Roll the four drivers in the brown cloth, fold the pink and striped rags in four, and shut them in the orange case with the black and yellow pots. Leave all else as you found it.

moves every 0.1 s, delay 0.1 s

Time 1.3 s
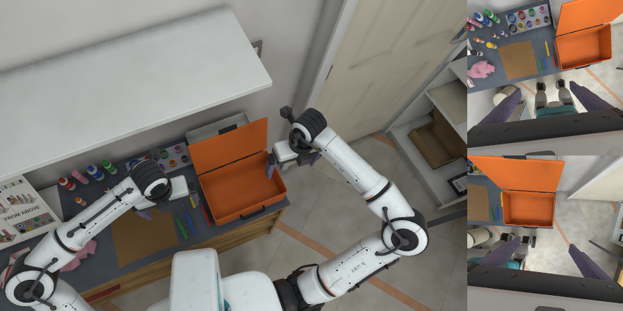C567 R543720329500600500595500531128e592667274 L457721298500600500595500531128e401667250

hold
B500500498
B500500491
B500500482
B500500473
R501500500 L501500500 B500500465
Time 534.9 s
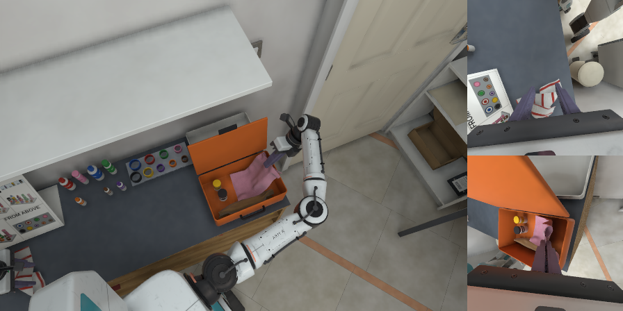C567 R534786359455587481580549534003e557726297 L322792256500600500530500405053e325704184

R515509506501500497500
R512507505501500498500
R509505504
R505502502500500499500
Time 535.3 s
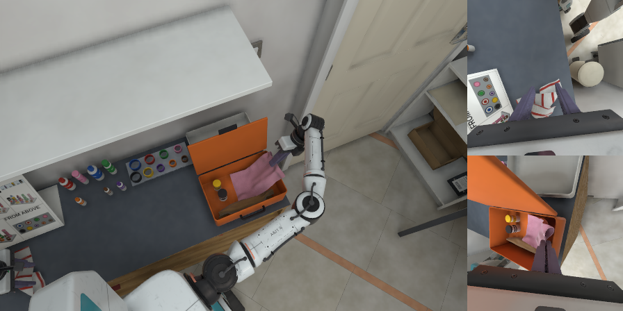C567 R539790362458589482582546535003e555725300 L323792256500600500530500405053e325704184

R501500500500500499500
hold
R500500500
hold
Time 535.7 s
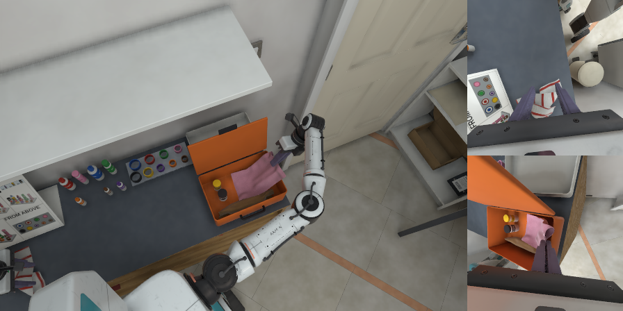C567 R540790362459589482582545535003e555725301 L322792256500600500530500405053e325704184

hold
hold
R497501499501500499500
R493503498501500497500
R489504496502500495500
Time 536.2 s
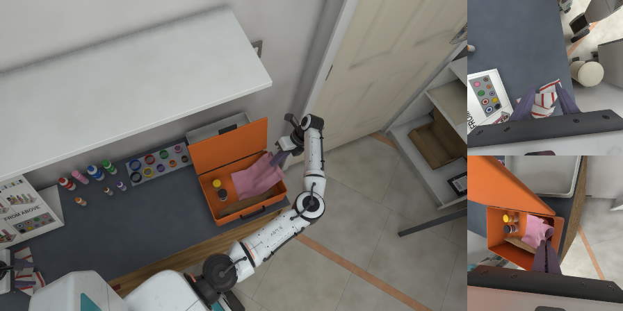C567 R539790362460590483583544535003e555725300 L323792256500600500530500405053e325704184

R487505494502500494500
R486505494503500494500
R486505494503500495500e506507489
R486506494502501494500e505504490
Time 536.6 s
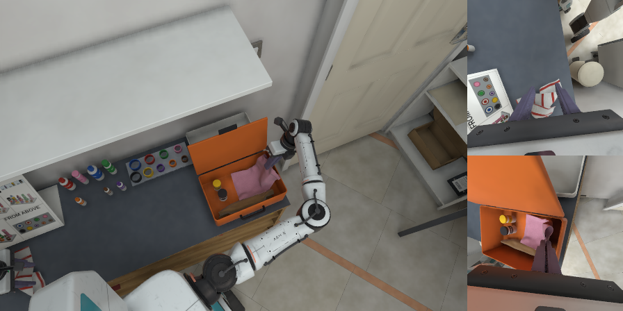C567 R533793360468594486586535537003e559726295 L322792256500600500530500405053e325704184

R486506494503501493500e504502493
R487505494503500492500
R487504494503500492500
R487505495503501492500
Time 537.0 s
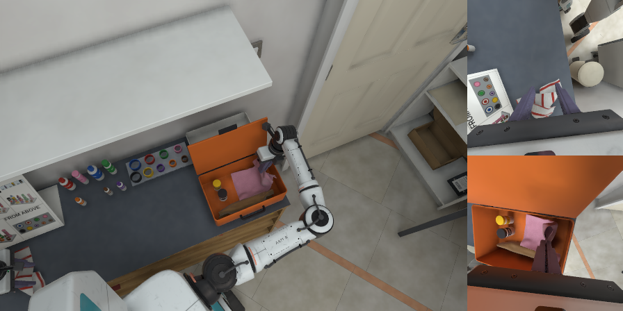C567 R528795357478597491590524538003e561727291 L322792256500600500530500405053e325704184

R487505495503501492500
R487506495503501492500
R487506495503501492500
R488508495503501492500
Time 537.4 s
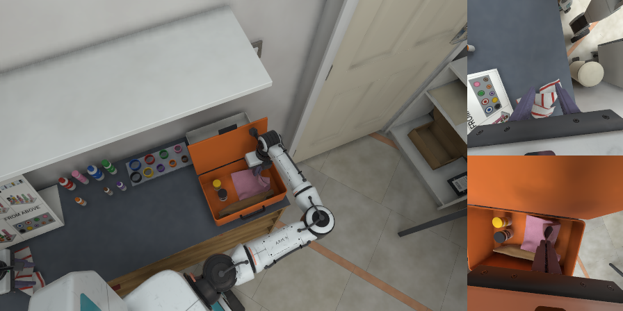C567 R522797355491599496592510537003e561726290 L322792256500600500530500405053e325704184

R488509495503501492500
R488510495503501492500
R489510496503501492500
R490511496503501492500
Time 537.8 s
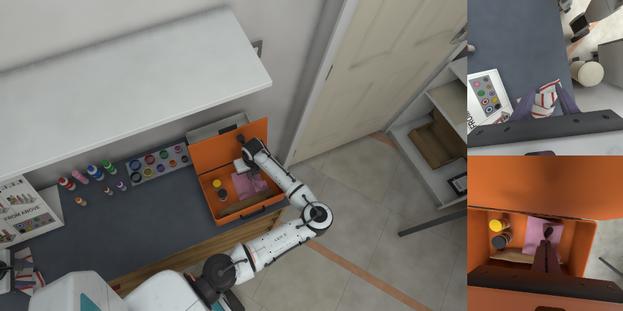C567 R517801353503600501593497536003e560725292 L323792256500600500530500405053e325704184

R490512496503501492500
R491512497503501493500
R491513497502501494500
R492514497501501495500
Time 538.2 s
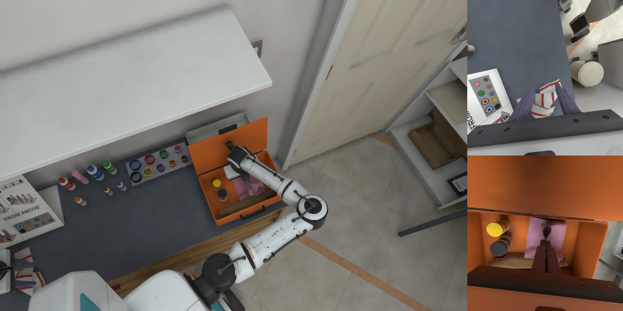C567 R513807351514599505593485534003e558724297 L322792256500600500530500405053e325704184

R493514497501501495500
R493514497502501496500
R493514498502500496500
R495512499501500496500
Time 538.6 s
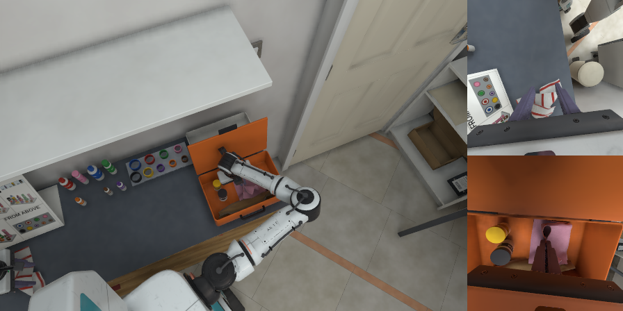C567 R509813350521597507592477532003e554723303 L322792256500600500530500405053e325704184

R497509499
R499505499501500499500
R500501500
R500500500500500500500
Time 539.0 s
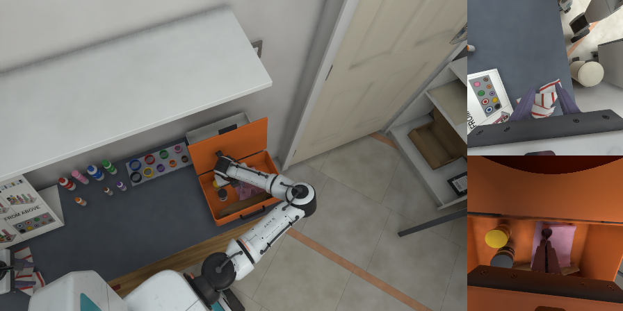C567 R508816349524597509591474532003e551723306 L323792256500600500530500405053e325704184

hold
R500500500500500500515
R498499500500500501500
R497499499499500502518
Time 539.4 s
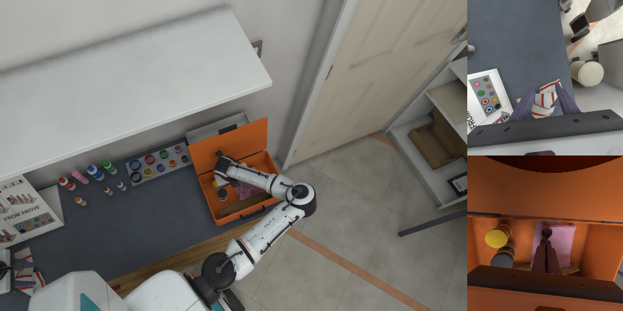C567 R508816349524597508591474532003e551723306 L322792256500600500530500405053e325704184

R497499499499500504500
R497499499498500505520
R496497499498500506500
R496495499498499507500
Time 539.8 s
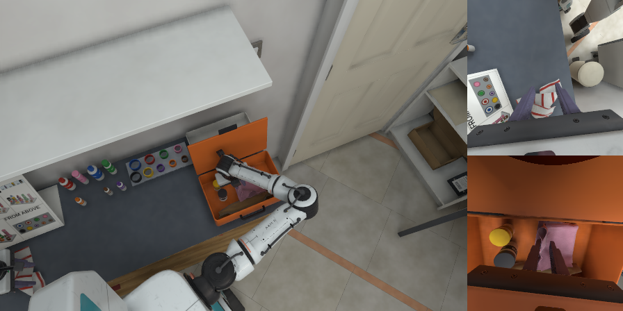C567 R507816349518598506593481532023e552723305 L323792256500600500530500405053e325704184

R497493499498498508500
R498492498497498507500
R499489498497498507500e508504487
R500485499497498507500
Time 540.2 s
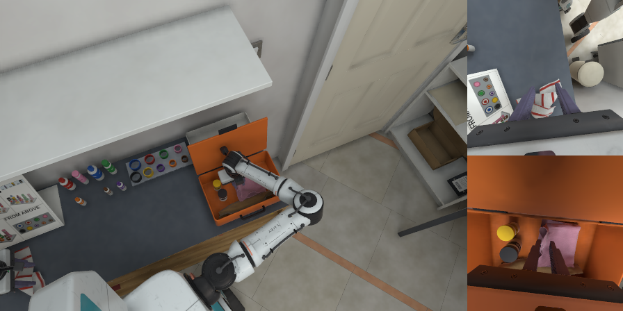C567 R505812348507600503593492535023e555723301 L323792256500600500530500405053e325704184

R502482499497498507500
R503480499498498506500
R503482499498498505500
R502487499498498503500
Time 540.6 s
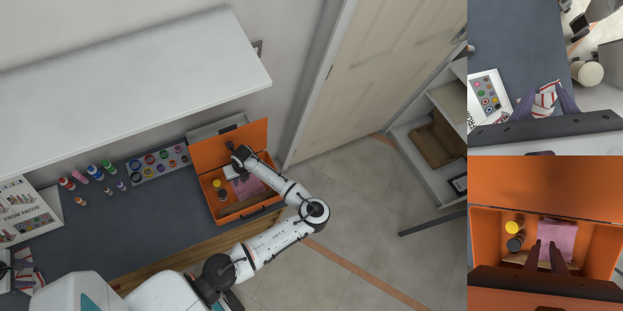C567 R506804348497600499592503538023e559725295 L323792256500600500530500405053e325704184

R501494500499499502500
hold
R500500500
hold
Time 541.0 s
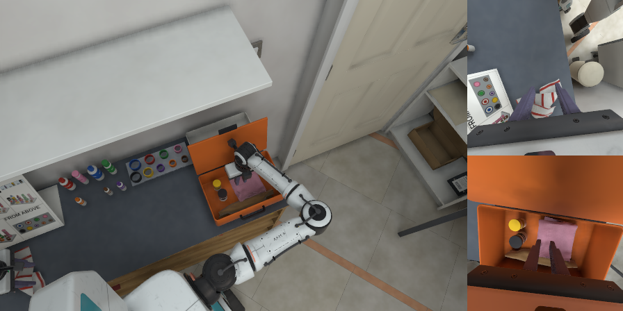C567 R507802347495600498592506539023e560725293 L322792256500600500530500405053e325704184

R500499500
R500492498500498499500 L497501497503497501500
R500484496500496499500 L495501493506495502495
R499475493500493500500 L493501488510493503500
R497471491500492500500 L491502487512491504494
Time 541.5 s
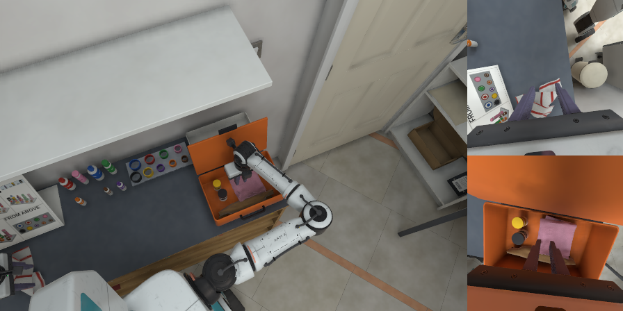C567 R507797346496600498590505543023e560725293 L321792254498600506535506406053e325704179

R495471490500491500500 L491503487513490505500
R493474490500491500497e500505499 L491504488513490505500
R492479490499491500500 L492504489513491504494
R490484490499490500500 L492504489512491504500
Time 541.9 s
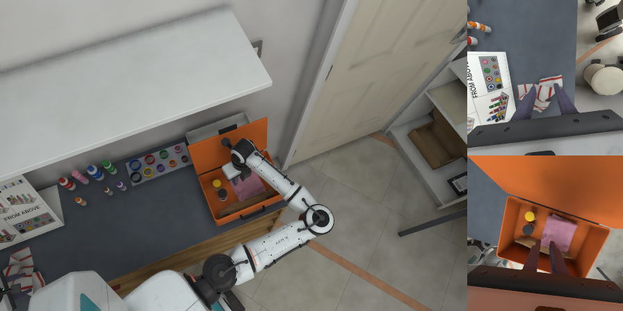C567 R504785342496600498583505555023e561726291 L317793248488596524547527416041e326708161

R487490489500489501500 L491504490511491504497e508518467
R483495488501489502500 L491505491510492503495e508521472
R477497487500488503500 L492506490508493503500
R470497485500488503500 L492507490508493503500
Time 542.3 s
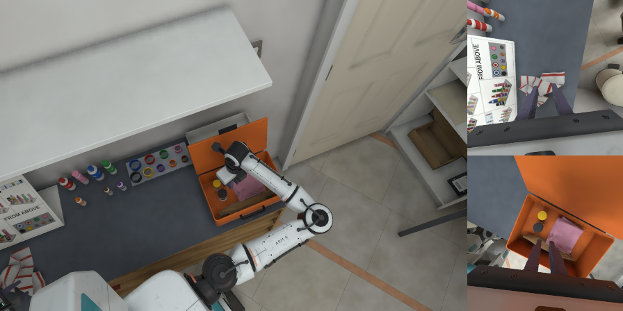C567 R498781337494600497573506568020e560726292 L314795244479590537555543428036e329716147

R465498483500488503500 L491508491508493503500
R461498482501488503500 L491508491509493503495
R458498482501488504500 L492508491509493503500
R456498481500488504500 L492509492508493503500
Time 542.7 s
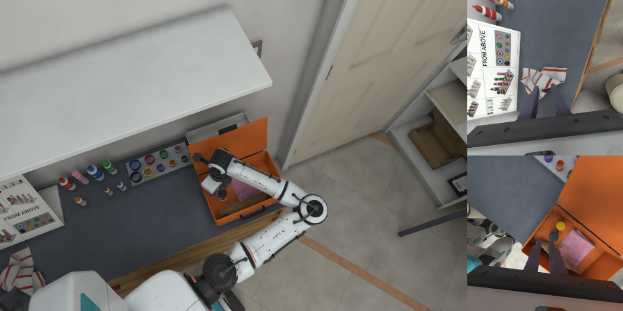C567 R482780329491600497559508580020e557724298 L310799240470584546559554440031e333720138

R455499481500488503500 L493509493508493503500
R456499482501487503500 L493508494508493503496
R460499483501487504500 L493507495508493503500
R463499484500488505500 L494507496508493504500
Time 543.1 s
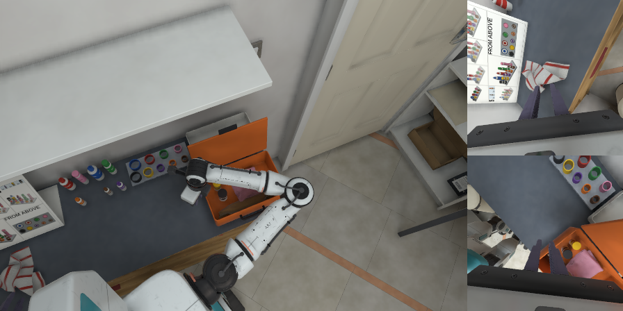C567 R463779321487599496542509590020e547721310 L307802237461576552562563454027e337723132

R467499485500488506500 L495506498507494503500
R470500487501488508500 L496506499506495502500
R472500488500489510500 L496506500505496502500
R473500487500489512500 L497506500504497502497
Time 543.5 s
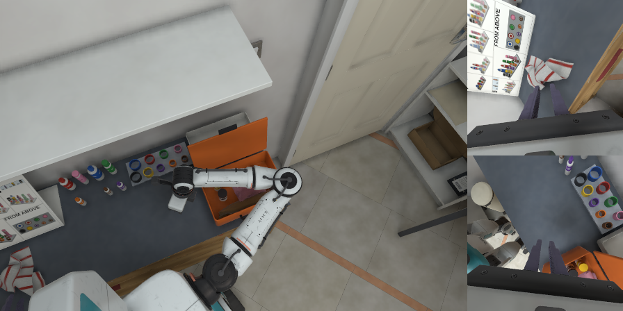C567 R449779314479597493524512596020e539719317 L305805236453569556563570466027e338724132

R474500488500489513500 L496505499503498501497
R475501488500489513500 L496505499503498501497
R475501488500489513500 L497506499503497501497
R475502488500489513500 L497505500503497502500
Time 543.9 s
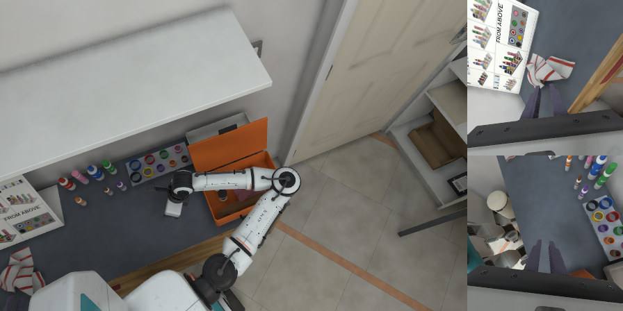C567 R438779308463592488505515599020e538720318 L303808236450565557563573472024e337724133

R476502489500489513500 L497505500502498502500e499504503
R477502489500489513500e500500500 L497505500502498501500e500504502
R478502489500489513500 L498505500503498501500
R479502489500489513500 L498504501503498501500
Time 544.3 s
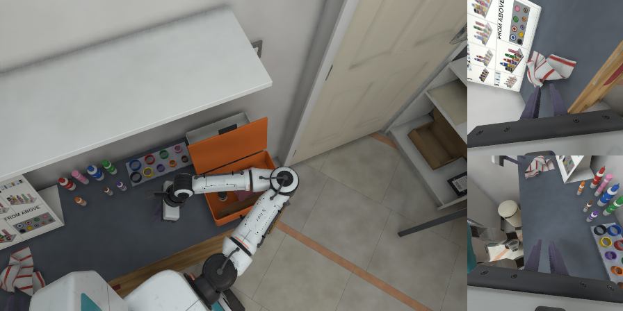C567 R428780303448583480486514598020e538721318 L302810236446562558562575477024e336726134

R481504489500489512500 L497504501503497501500
R482504490500489513500 L497504501503497501500
R483504490500489513500 L498504501503498502500
R485504490500489513500 L499504501503498502497
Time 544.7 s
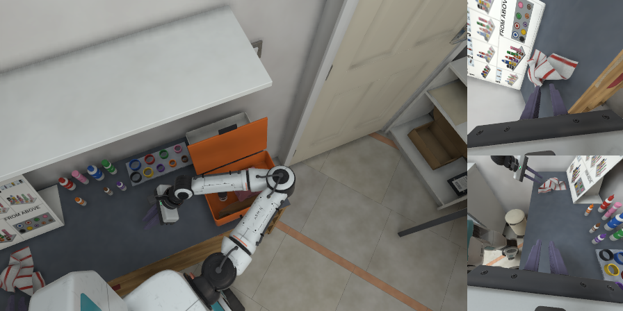C567 R420782298438572470467510594020e536723319 L301811236443558559561577483024e334727136

R487504491500489512500 L499504502503498501500
R488504492500489512500 L498503502503498501500
R491503494500491510500 L498502502502498501497
R494502496501494507500
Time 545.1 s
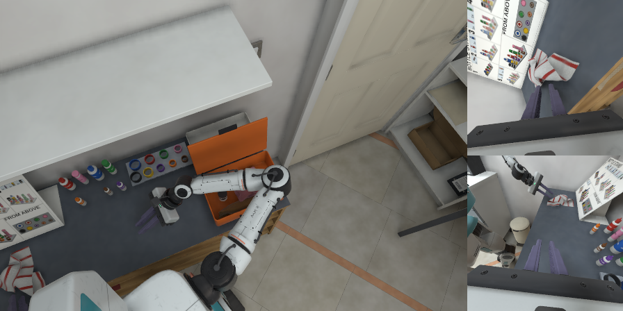C567 R414784295432561459451503587020e534726321 L300813237440554559560579488021e333729139

L500501500501499500500
R499501499500499501500
hold
R500500500
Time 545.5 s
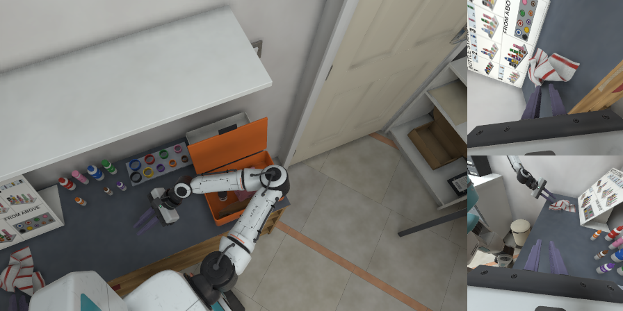C567 R413784294431558457447501585020e533727322 L300813237439553559560580490021e333729140

hold
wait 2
L498499502
L497498504
L495498506
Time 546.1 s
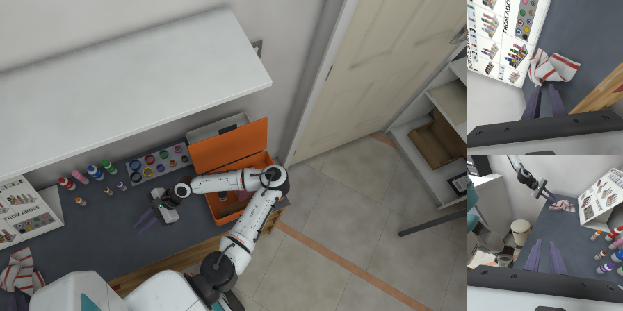C567 R413784294431558457447501585020e533727322 L300813237439553559560580490021e333729140

L493499507
L493499507
L493499507
L493500507
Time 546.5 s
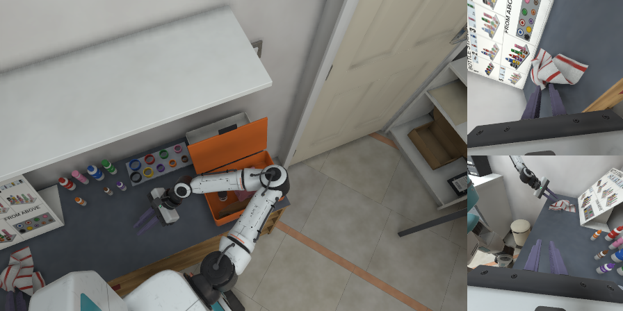C567 R413784294431558457447501585020e533727322 L297812240439553559560580490021e332729142

L493500507
L493500507
L493501507
L495501505
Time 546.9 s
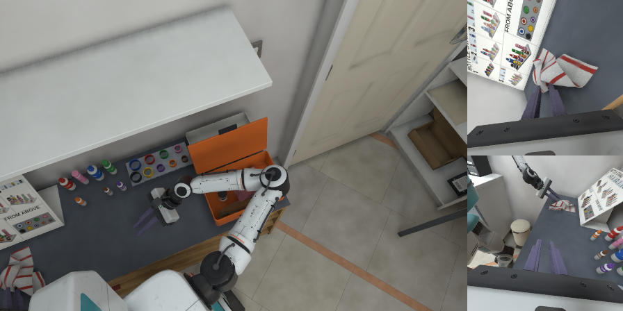C567 R413784294431558457447501585020e533727322 L294813243439553559560580490021e330730145

L497501504
L498500502
hold
hold
